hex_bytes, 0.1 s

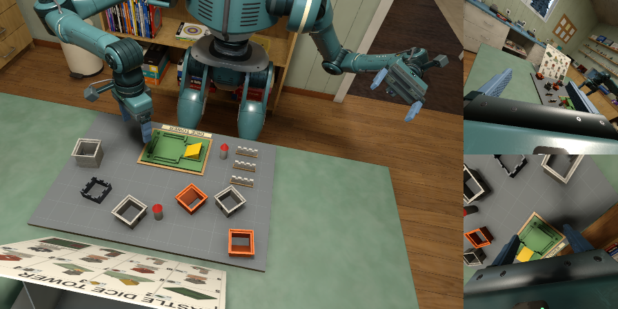R -189 588 552, -1 100 -2, -68 1 73, 88. L 462 463 590, -59 7 -81, -77 -36 53, 110. Base. Camera 1520, 8 77 63, 99 -10 0

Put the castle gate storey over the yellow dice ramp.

8B58A081D8258866BB333800800800800800800000800800800
